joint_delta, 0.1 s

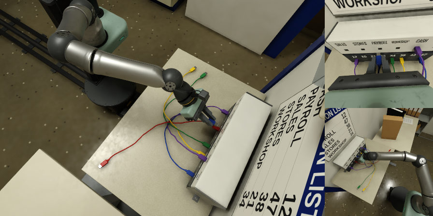R joints 53 65 78 80 89 -34 35, 804 -140 931, 81 5 -59, 6 -100 0, 15. Torso joints 382. Base. Camera 758 -433 1569, -19 34 -92, 83 55 3

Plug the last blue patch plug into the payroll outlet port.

R477502480483463497546485 B500500500
